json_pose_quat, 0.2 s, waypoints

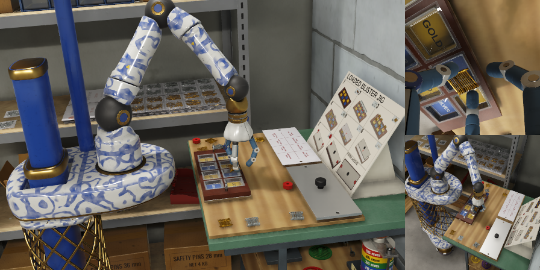R 433 -42 69, 0 0 -100, 57 -82 0, 41, tips 0 -28 146, 24 14 146, -25 15 147. Base. Camera 195 -1430 766, 8 92 -39, 99 -12 -6
{"arm": {"position": [0.433, -0.042, 0.069], "rotation": [0.000, -0.954, -0.299, -0.001], "gripper": 0.041, "thumb": [0.000, -0.028, 0.146], "index": [0.024, 0.014, 0.146], "middle": [-0.025, 0.015, 0.147]}, "base": [0.000, 0.000, 0.000]}

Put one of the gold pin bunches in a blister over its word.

{"arm": {"position": [0.388, -0.040, 0.068], "rotation": [0.000, -0.962, -0.274, 0.004], "gripper": 0.037, "thumb": [0.000, -0.026, 0.146], "index": [0.024, 0.015, 0.146], "middle": [-0.023, 0.011, 0.146]}}
